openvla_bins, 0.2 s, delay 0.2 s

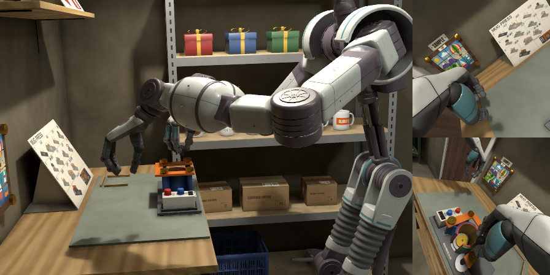R -92 36 1845, 2 98 21, -82 14 -56, 22, tips 21 36 154, 34 77 155, 9 78 155. L -246 92 1499, 3 98 21, 100 -2 -3, 28, tips 21 -34 153, 34 -82 155, 10 -82 155. Base. Camera 623, -3 -98 -22

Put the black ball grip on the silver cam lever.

132 145 164 128 128 128 15 128 128 128 128 128 128 128 128 128 128 128 128 128 128 128 61 128 128 128 128 128 128 128 128 128 128 128 128
